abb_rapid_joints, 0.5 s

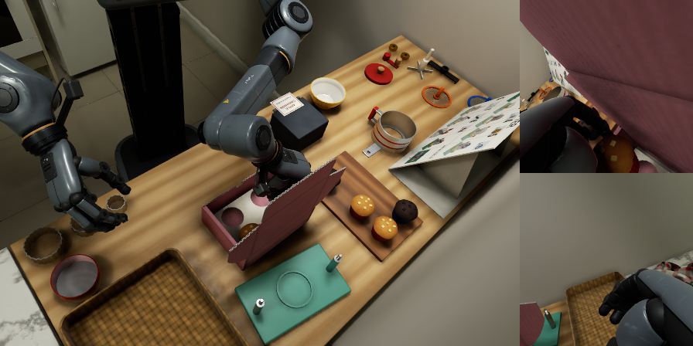R joints 48 88 -63 118 37 -27 117, 637 -224 239, 29 64 -71, 91 -41 0, 40, tips 17 19 124, 26 75 125, 6 75 125, -13 40 67. L joints 66 17 -60 62 35 -112 129, 669 109 128, 3 0 -100, -14 -99 -1, 31, tips 17 -13 124, 26 -78 125, 6 -44 69, -13 -41 62. Torso joints 727. Base. Camera 987 -207 819, -46 33 -82, 42 90 13
T_ROB_R: MoveAbsJ [47.9,87.8,-63.2,118.4,37.4,-27.2,117.0], vmax, fine, tool0;
T_ROB_R: g_MoveTo 40.1;
T_ROB_R: Set_thumb [16.6,18.6,123.6];
T_ROB_R: Set_index [26.1,74.9,124.6];
T_ROB_R: Set_middle [5.6,75.5,124.6];
T_ROB_R: Set_ring [-13.1,40.2,66.9];
T_ROB_L: MoveAbsJ [65.9,17.4,-60.4,61.8,35.5,-112.3,129.5], vmax, fine, tool0;
T_ROB_L: g_MoveTo 30.9;
T_ROB_L: Set_thumb [16.8,-13.3,123.8];
T_ROB_L: Set_index [26.4,-77.9,124.8];
T_ROB_L: Set_middle [5.6,-43.6,69.2];
T_ROB_L: Set_ring [-13.3,-41.3,61.5];
Set_torso [726.6];
Set_base [0.0,0.0,0.0];

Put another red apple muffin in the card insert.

T_ROB_R: MoveAbsJ [47.8,87.9,-63.2,118.4,37.3,-27.1,117.1], vmax, fine, tool0;
T_ROB_R: g_MoveTo 39.8;
T_ROB_R: Set_thumb [16.6,18.8,123.6];
T_ROB_R: Set_index [26.2,74.9,125.1];
T_ROB_R: Set_middle [5.6,75.6,124.6];
T_ROB_R: Set_ring [-13.1,40.2,67.6];
T_ROB_L: MoveAbsJ [63.8,14.6,-63.3,55.9,34.5,-106.3,130.3], vmax, fine, tool0;
T_ROB_L: g_MoveTo 15.9;
T_ROB_L: Set_thumb [17.1,-16.8,123.7];
T_ROB_L: Set_index [26.4,-74.6,124.6];
T_ROB_L: Set_middle [5.6,-43.6,69.7];
T_ROB_L: Set_ring [-13.2,-41.4,61.4];
Set_base [0.1,0.0,0.0];
